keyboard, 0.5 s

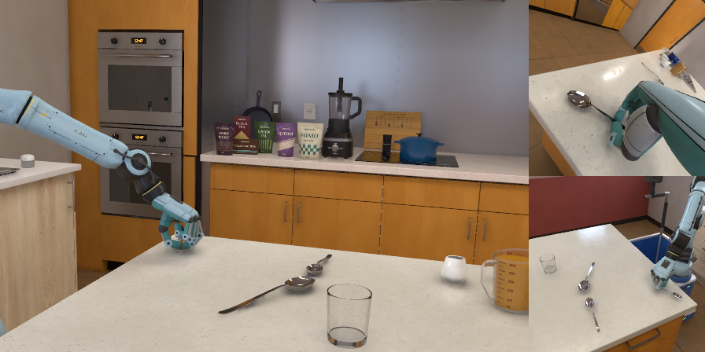R -208 460 1501, 1 100 -3, 100 0 8, 0, tips 21 45 128, 22 65 129, 8 53 79, -12 50 70, -25 48 64. Camera 462, 0 17 99, 100 -3 0

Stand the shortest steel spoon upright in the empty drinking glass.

> a1 r25 w3 k16 l1
